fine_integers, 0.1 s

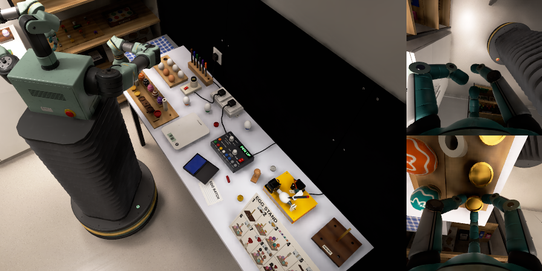R 507 -24 34, 0 0 -100, -43 90 0, 33, tips 0 -25 147, 21 12 147, -21 12 147. L 419 301 267, 0 0 -100, -1 -100 0, 10, tips 0 0 147, 16 -10 109, -16 -10 108. Base. Camera -778 -759 1362, 57 11 -81, 19 -98 0
50693,-2438,3351,-6906,30616,29,3292,0,-2488,14694,2091,1240,14709,-2103,1197,14667,41891,30138,26682,31371,-101,16,970,0,33,14711,1634,-987,10850,-1650,-969,10827,0,0,0

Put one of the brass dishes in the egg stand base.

50699,-2439,3328,-6906,30615,29,1597,0,-1678,14466,1157,663,14358,-1298,789,14352,41887,30114,26691,31379,-100,25,984,0,9,14673,1641,-997,10843,-1656,-979,10819,2,4,2
